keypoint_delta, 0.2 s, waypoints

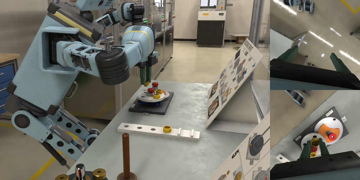R 42 321 1074, 1 100 0, 66 -1 75, 27. L 10 246 1582, 0 100 1, -6 -1 100, 110. Base. Camera 422, 0 32 95, 100 1 0

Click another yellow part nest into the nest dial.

R500529499506501508492501493 L500500501500501499500499499 B500500500
